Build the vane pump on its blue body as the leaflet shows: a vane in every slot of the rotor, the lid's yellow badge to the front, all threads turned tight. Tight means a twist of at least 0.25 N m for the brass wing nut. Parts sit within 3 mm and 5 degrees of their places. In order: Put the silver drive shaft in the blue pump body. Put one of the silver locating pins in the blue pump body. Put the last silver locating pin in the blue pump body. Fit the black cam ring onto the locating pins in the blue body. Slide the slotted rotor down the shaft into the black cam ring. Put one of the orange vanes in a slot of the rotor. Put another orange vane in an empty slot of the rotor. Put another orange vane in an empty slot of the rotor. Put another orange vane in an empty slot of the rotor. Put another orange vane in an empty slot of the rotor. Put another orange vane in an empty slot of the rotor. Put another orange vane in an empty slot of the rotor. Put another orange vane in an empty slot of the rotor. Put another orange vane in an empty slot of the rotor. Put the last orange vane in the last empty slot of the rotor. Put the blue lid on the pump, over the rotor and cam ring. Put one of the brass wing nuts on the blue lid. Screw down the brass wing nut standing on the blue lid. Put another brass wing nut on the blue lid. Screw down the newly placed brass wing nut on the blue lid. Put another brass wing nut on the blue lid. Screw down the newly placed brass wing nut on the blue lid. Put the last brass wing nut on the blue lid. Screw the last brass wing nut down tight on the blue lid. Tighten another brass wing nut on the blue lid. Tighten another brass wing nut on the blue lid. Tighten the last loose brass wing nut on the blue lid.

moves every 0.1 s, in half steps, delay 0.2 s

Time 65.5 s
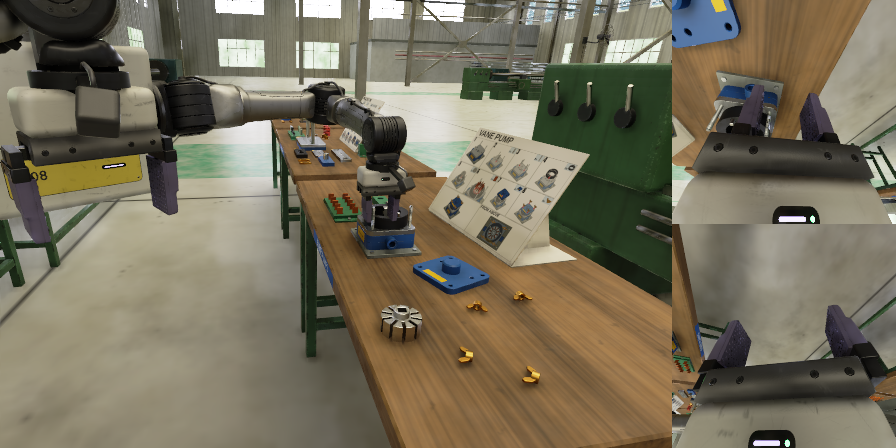C521 R450533338500600500428500430094e374499313 L528577461501600501402501480047e497522536

L510500387
L510506387500496500500
L509514386500496500500
L510530389
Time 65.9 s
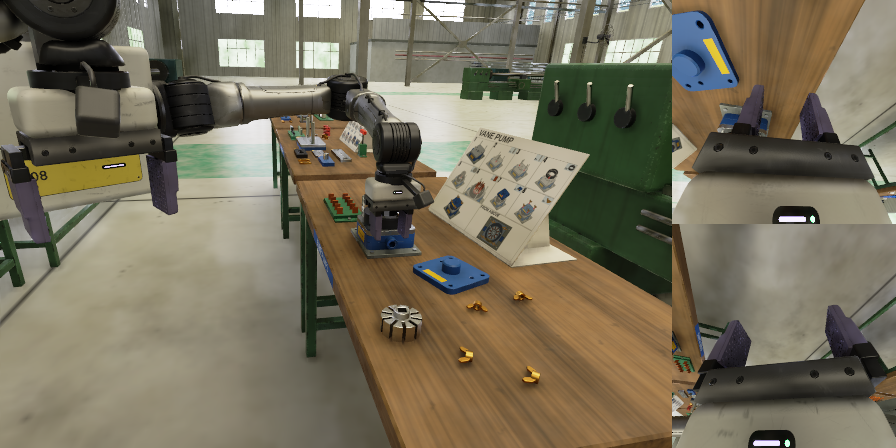C521 R450533338500600500428500430094e374499313 L530577437500600500403501478047e510516514

L509548400498498499500
L506562423e512518410
L504562446498498499500
L503548475
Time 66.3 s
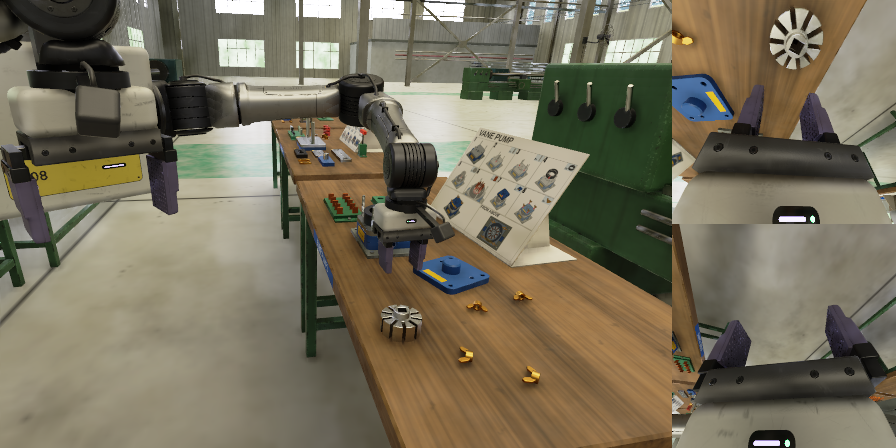C521 R450533338500600500428500430094e374499313 L532583413500600501403500475047e516517490

L501530494
L502514501500500500500
hold
hold
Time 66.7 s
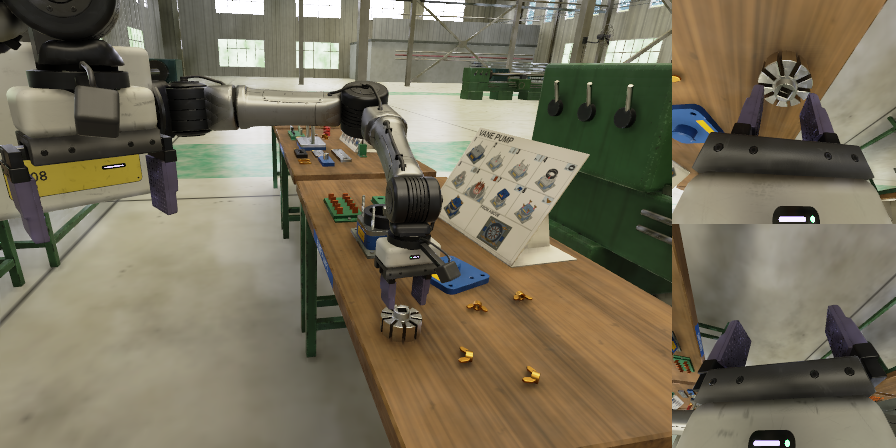C521 R450533338500600500428500430094e374499313 L532594405500600500403500474047e517521481

L499500502
hold
hold
hold
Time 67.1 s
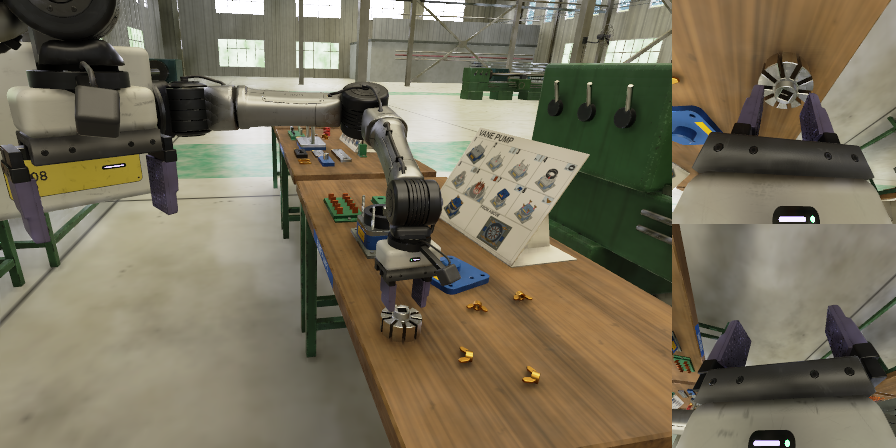C521 R450533338500600500428500430094e374499313 L533594405500600500403500474047e517521481

L501504498
L500510500
L498518499
L498524499
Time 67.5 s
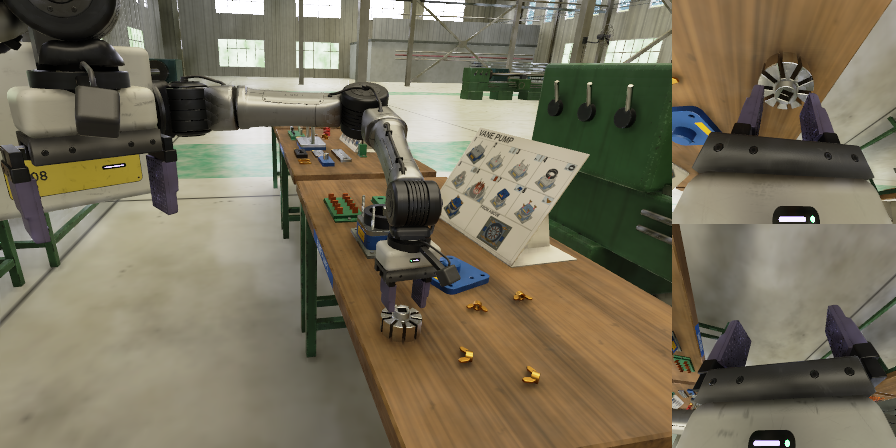C521 R450533338500600500428500430094e374499313 L533595405500600500403500474047e517521481

L499522497
L498514499
L500506500
hold
